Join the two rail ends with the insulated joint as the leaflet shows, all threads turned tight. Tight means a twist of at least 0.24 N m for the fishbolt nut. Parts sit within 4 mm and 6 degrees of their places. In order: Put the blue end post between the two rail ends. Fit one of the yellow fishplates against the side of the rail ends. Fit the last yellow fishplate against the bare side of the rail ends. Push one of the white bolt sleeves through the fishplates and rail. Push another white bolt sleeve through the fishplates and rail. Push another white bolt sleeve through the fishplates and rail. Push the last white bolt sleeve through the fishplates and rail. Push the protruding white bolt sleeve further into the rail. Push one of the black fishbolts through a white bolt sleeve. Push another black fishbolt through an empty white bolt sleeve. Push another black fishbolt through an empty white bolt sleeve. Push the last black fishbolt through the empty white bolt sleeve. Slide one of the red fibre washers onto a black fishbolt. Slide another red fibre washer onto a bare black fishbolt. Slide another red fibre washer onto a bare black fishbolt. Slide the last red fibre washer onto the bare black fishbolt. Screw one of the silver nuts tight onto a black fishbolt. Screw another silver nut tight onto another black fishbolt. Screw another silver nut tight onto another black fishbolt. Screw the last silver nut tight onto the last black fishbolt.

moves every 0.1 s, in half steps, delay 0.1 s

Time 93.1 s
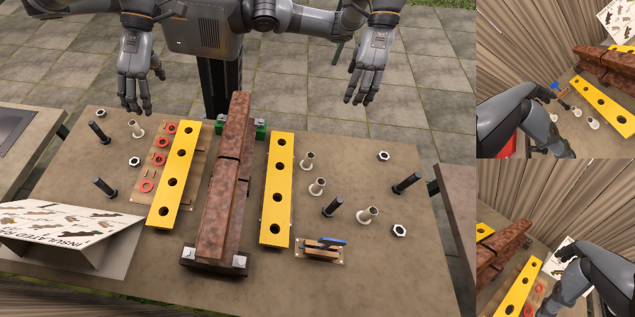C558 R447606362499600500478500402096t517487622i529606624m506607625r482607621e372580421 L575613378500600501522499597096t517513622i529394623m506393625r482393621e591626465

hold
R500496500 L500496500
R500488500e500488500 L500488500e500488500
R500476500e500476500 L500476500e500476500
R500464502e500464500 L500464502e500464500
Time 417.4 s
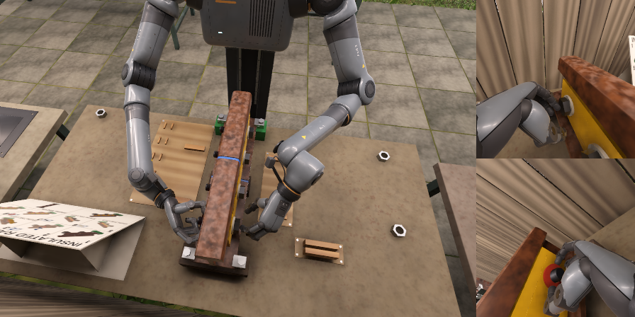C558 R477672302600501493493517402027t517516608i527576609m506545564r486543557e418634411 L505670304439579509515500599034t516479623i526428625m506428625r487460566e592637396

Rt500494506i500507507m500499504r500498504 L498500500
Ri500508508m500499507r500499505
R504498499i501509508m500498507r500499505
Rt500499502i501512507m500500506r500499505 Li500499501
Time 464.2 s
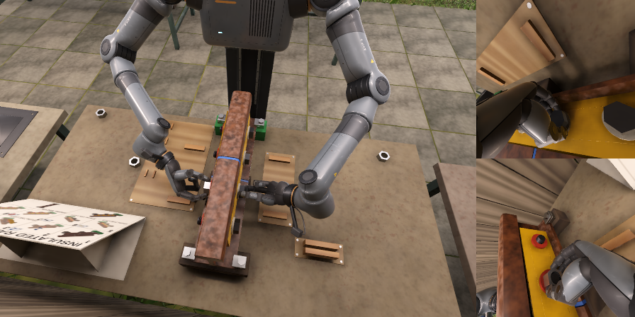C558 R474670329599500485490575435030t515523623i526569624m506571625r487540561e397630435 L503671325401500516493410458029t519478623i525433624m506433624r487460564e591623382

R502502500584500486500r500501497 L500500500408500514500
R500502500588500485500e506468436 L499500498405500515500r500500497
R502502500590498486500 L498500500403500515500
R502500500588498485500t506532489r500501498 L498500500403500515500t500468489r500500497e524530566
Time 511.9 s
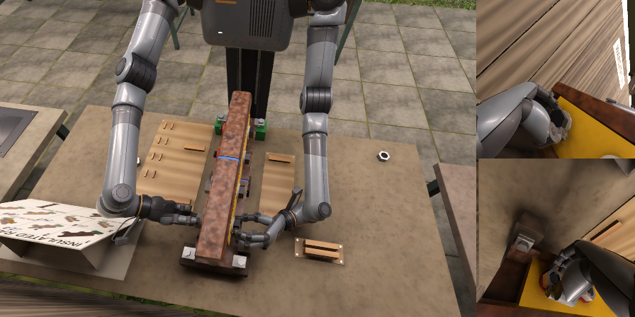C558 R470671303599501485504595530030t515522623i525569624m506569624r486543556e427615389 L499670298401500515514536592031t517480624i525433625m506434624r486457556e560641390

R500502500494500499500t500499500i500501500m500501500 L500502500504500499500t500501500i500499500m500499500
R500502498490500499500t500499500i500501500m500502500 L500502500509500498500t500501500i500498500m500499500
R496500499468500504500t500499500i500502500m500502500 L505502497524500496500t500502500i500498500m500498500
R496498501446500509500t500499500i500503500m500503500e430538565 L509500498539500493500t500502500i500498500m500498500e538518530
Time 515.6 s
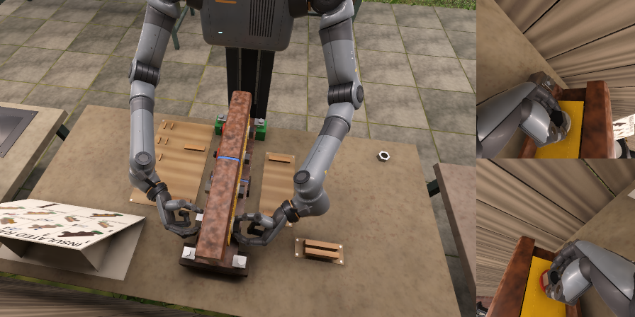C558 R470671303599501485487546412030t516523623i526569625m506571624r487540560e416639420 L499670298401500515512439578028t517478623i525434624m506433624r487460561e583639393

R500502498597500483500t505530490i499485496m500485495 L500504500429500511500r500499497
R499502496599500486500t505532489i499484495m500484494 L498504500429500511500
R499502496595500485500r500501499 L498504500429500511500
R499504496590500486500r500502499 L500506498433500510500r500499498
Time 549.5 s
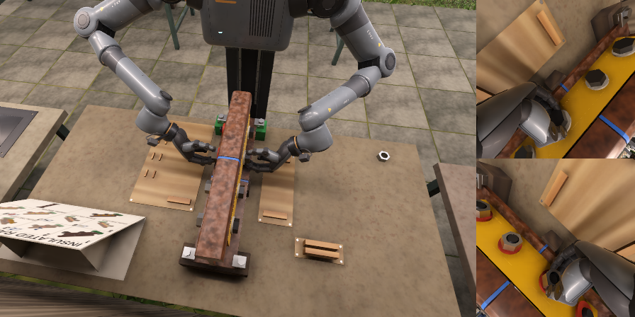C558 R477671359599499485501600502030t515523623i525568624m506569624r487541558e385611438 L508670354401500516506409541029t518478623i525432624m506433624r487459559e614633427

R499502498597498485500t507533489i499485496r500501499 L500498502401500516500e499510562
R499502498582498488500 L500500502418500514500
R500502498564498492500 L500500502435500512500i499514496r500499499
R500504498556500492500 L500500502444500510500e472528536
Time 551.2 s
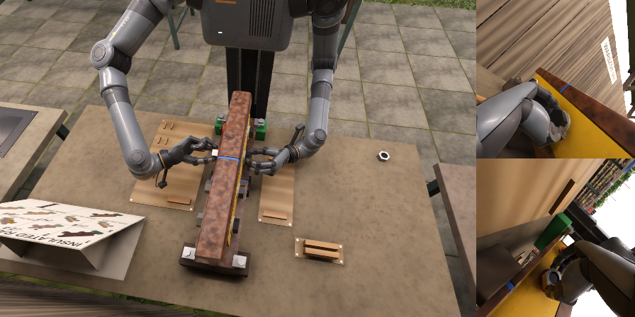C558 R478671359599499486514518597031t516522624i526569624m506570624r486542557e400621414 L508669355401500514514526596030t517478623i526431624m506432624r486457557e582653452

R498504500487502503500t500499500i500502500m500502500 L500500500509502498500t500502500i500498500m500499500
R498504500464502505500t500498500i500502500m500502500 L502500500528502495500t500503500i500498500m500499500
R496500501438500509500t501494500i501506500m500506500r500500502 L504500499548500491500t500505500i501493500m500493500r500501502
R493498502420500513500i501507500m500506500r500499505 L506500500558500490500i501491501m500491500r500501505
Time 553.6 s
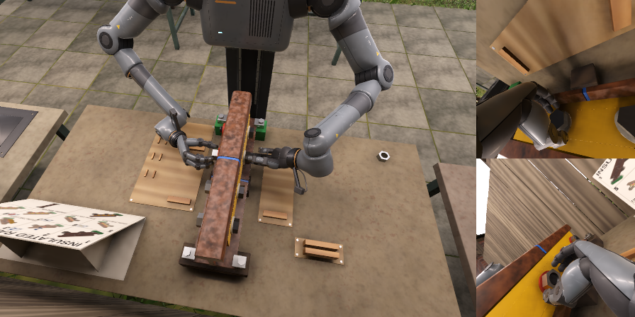C558 R477670359599501485485481403047t517515624i526578625m506578625r487540566e392627449 L508670355401500515492415447047t516485623i526422625m506422624r487460566e607632407

R499502498
Rt500505500i500496500m500496500 Lt500495500i500505500m500504500
R500500500502500499500i500495500m500495500 L500500500498500501500
R502500500504500499500t500505500m500495500 L500500500496500501500i499505500m500505500
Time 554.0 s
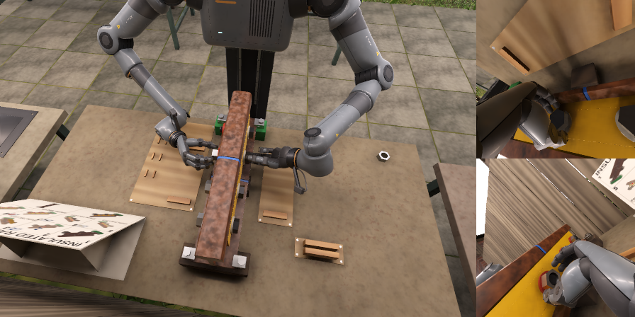C558 R477670359599501485485481403046t517516624i526577625m506578625r487540566e392627449 L508670355401500515492415447045t516485623i526423625m506423624r487460566e607632407

R504500501506500500500t500505500i500495500m500495500 L498500500496500501500t500496500i499506500m500505500
R502500500506500500500t500505500i500495500m500495500 L498500500496500501500t500496500i499506500
R502500500506500500500i500495500m500495500 L498500500496500501500i500501500m500504500
R502500500506500500500t500499500i500495500m500500499 L498500500494500500500t500501500m500504500
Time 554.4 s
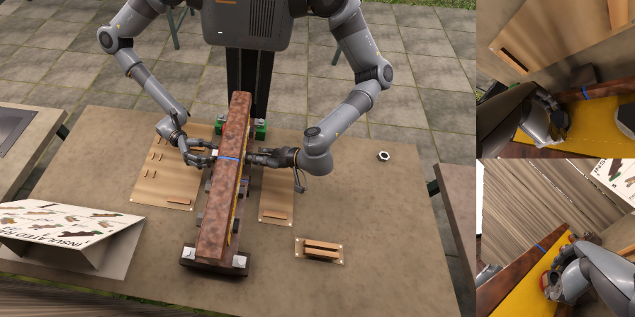C558 R478670359599501485485485402034t516521624i526571625m506572625r487540566e392627450 L508670355401499515493414450035t516480624i526429625m506429624r487460566e607632407

R502500500506500500500t501510498i500496499m500496498 Lm500504500
R502500500507500498500t502523494i499491497m500490496r500500497 L500500502496500501500t501491499i499507499m500503499
R500500500507500498500t504534489i499486496m500485495 L500500500496500501500t502477495i499513497m500507497r500500498
R500500498515500498500t504533489i499485496m500484495r500500497 L500498500487500501500t503466490i499518495m500512495r500500497
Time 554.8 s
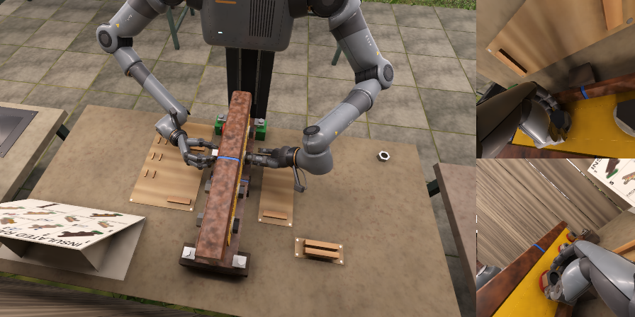C558 R478670359599500485485490402032t516522624i526569624m506571624r487540566e391626450 L508670355401500515493412453034t517480624i526429625m506432625r487460566e608632408

R500500498541500494500r500500497 L500500500468500504500t503467489i499518495m500513495
R500500498565500490500i499484495r500500497 L500500500450500508500t504467489i498519495m500514495r500500497
R500500500577500489500 L500500500442500510500r500500497
R502502500585500489500r500500497 L500500500435500510500
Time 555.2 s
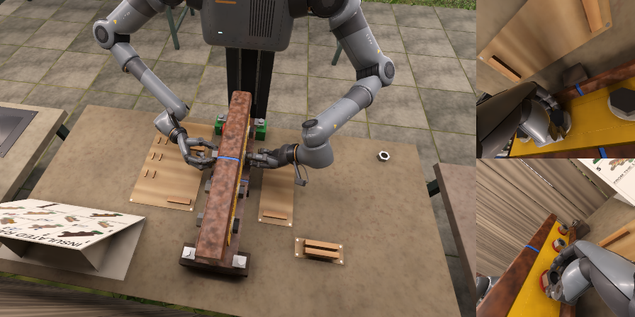C558 R478670358599500485485526404030t515523623i525569624m506570624r487540561e388622453 L508670355401500515497402478030t516477624i526429625m506432624r487460563e611632415

R502502500590498486500e500498516 L500498500432500509500r500500497
R501502502595498485500e492484483 L500498500427500510500
R500504498599500486500t506532489r500501498 L499498498425500512500
R499504498600500486500 L498498500424500514500r500499498
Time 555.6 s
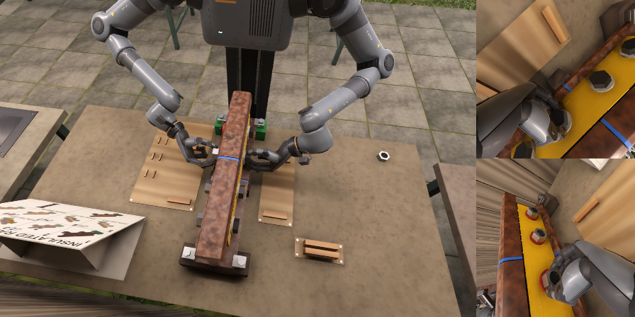C558 R478670359599499485491575435029t515523623i525568624m506570624r487540559e388620454 L508670355401500516503403522030t516477624i526429625m506432624r487460560e613633424

R499504498603500485500 L498498500422500513500
R499504498601498484500r500501499 L500498500422500513500
R499504498594498487500 L500498500427500512500t503468489r500499499
R499502498590498488500 L500500500433500512500
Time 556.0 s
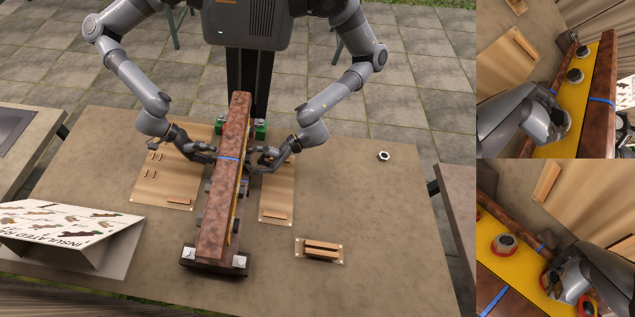C558 R478671359599499485501600504029t515523623i525568624m506569624r487541557e387617441 L508669355401501516511430571030t517477624i526429625m506432624r487459558e613635435

R499504498583500488500 L500500500437500511500e473526532
R500504498579500489500 L500500500439500511500e433554559
R499504498579500489500 L500498502439502511500
R499506498582500488500 L500498502437502511500
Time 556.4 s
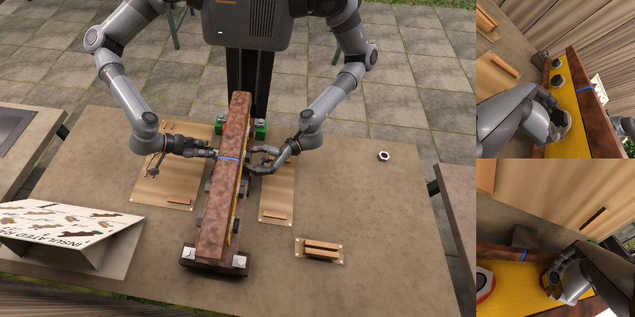C558 R478671359599500485510578562029t515523623i525568624m506569624r487542557e391619429 L508669354401500515514471595030t516477624i526429625m506432624r487458557e606641443

R499506498582500488500t507532489r500501499 L501500502438500509500
R499504498577500489500 L501500504440500509500
R499504498558500492500 L501500502455500507500
R498504500528500497500 L501500502477502502500
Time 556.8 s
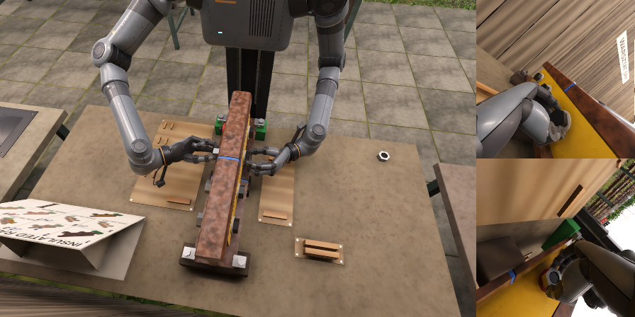C558 R478671359599499485514529595029t515523623i525568624m506569624r486543556e399623419 L508669354401500515514516598030t516477623i526429625m506432624r487458557e586651452

hold
R498506500500502500500
hold
L500500502
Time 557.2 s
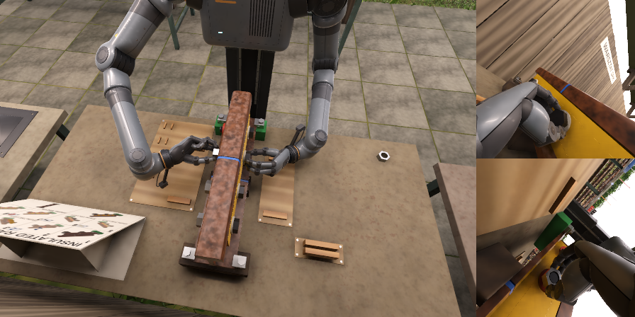C558 R478671359599499486514517597029t516523623i525568624m506569624r486543556e401624417 L508669354401500515514526595030t515477623i526429625m506431624r487458557e583653451

R498504500498502501500t504517496i499492498m500493498 L500500502502502499500t502483496i499510497m500508497
R498504500495502503500t501500500i500499500m500499500 L500500502504502499500t501500500i500500501m500501500
R498504500493502502500t500499500i500501500m500501500 L500500502505502497500t500501500i500499500m500499500
R498504500493502502500t500499500i500502500m500502500 L500500502507500498500t500501500i500498500m500499500
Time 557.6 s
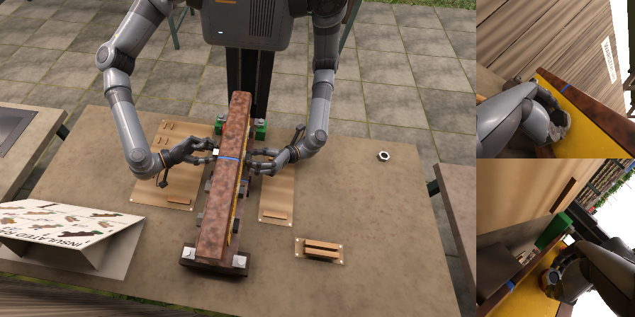C558 R478671359599499485514518597031t516522624i526569624m506569624r486543556e401624417 L508669354401500515514525596032t515478624i526429625m506431624r487458557e583652451

R498504500478500505500t500499500i500502500m500503500 L501500502522500495500t500501500m500498500
R496504499450500508500t500498500i500503500m500503500 L502502500548500491500t500502500i500497500m500498500
R496502499433502512500t501493499i501508500m500508499r500498504 L504500499565500490500t501507500i501493500m500492500r500501504
R496500501431502513500i501506500m500506500r500497506e461476540 L506498500568500491500t501506500i501495499m500492499r500501505
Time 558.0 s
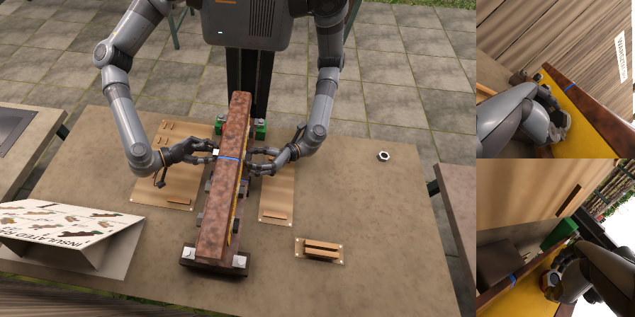C558 R478671359599499486514537592036t516520624i526571625m506573625r486543556e399623420 L508669354401500515515506599036t515480624i526426625m506427625r487458557e590650451

R496498501433500512500t501496500m500504500r500498508 L506498500567500490500t501504500m500494499r500501505
R496498501433500510500t501500500i500501500 L505500497565498490500m500499500r500501506
R496500499435500510500r500500505 L503500497565498490500e544460456
R496500499435500510500 L502500499567498490500i500501500m500502500e509490480
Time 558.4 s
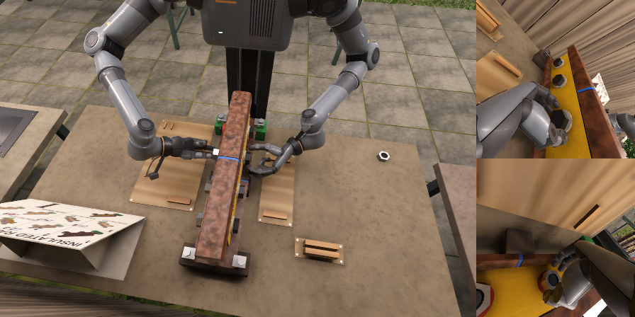C558 R477671359599500485509578562048t517514623i526577625m506578624r487540564e391619428 L510669354401500516514458590048t516485624i526421624m506420624r487460563e612637439

R498498501422500513500 L500500500577498489500m500501500
R500498502405500515500 L500500500592498486500r500500501
R500498500395502516500 L500502498603498485500
R500498498393502516500 L500504498608500482500
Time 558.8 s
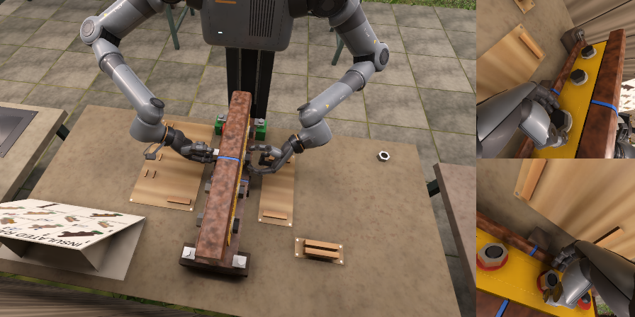C558 R476671359599500486499600498047t517515623i526577625m506578624r487540566e386616444 L510669354401500515507410544046t516485624i526422624m506423624r487460566e614633428

R500498500393500516500 L498504501609500484500
R500498500393500516500 L497500503607500484500
R500500500393502514500 L495498503605500485500e468490414
R500502500397504515500e503504488 L493498502602500487500
